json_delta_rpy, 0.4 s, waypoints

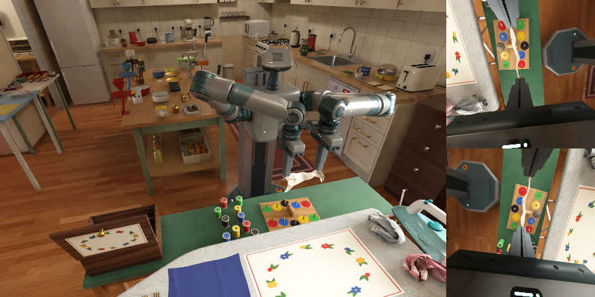R 568 -173 1022, 0 1 -100, 100 -4 0, 2. L 572 -27 1021, 0 0 -100, -100 2 0, 2. Base. Camera 1242 -607 1633, -82 21 -54, 27 96 -3

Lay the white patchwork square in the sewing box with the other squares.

{"right": {"position": {"x": -5.3, "y": 0.0, "z": 16.3}}, "left": {"position": {"x": -5.4, "y": 0.1, "z": 16.0}, "rotation": {"roll": 0.0, "pitch": 0.0, "yaw": -0.1}, "grip": 0.00}}
